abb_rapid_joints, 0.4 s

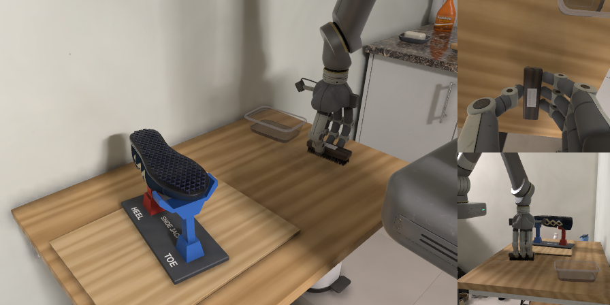R joints 14 35 -6 117 -1 31 45, 516 -159 81, 3 -2 -100, 21 -98 2, 28, tips 0 -30 175, 30 22 178, 0 22 177, -30 22 177. Torso joints 783. Base. Camera -90 613 588, 70 -52 -49, -60 -80 -1
MoveAbsJ [13.9,34.8,-5.8,117.1,-1.4,30.7,45.5], vmax, fine, tool0;
g_MoveTo 28.1;
Set_thumb [0.0,-29.6,175.2];
Set_index [30.3,21.9,177.6];
Set_middle [0.0,21.8,177.3];
Set_ring [-30.3,21.8,177.3];
Set_torso [782.8];
Set_base [0.0,0.0,0.0];

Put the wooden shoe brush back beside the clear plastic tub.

MoveAbsJ [14.6,40.3,-6.5,115.6,-0.5,27.0,46.0], vmax, fine, tool0;
g_MoveTo 13.1;
Set_thumb [0.0,-5.8,166.4];
Set_index [30.3,8.6,173.0];
Set_middle [0.0,9.1,172.7];
Set_ring [-30.3,10.4,173.3];
